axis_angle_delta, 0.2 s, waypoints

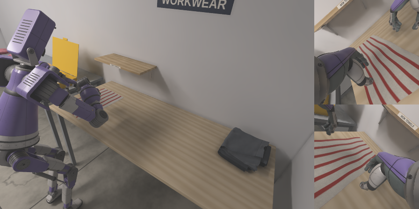R 427 -49 931, 0 0 -100, 95 32 0, 41, tips 15 19 124, 21 74 125, 4 75 125, -13 75 121. L 403 170 936, 0 0 -100, -97 25 0, 43, tips 15 -18 124, 21 -76 125, 4 -76 125, -12 -75 122. Base. Camera -300 -1043 1639, 74 42 -53, 53 -85 7

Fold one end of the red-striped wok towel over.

right position: 0.0 0.0 0.0; thumb: 0.0 0.0 0.0; middle: 0.0 0.0 0.0
left position: 0.0 0.0 0.0; gripper: 4.2; thumb: 0.0 0.0 0.0; index: 0.0 0.0 0.0; middle: 0.0 -0.1 0.0; ring: 0.0 0.0 0.0
base: -0.2 1.9 0.0
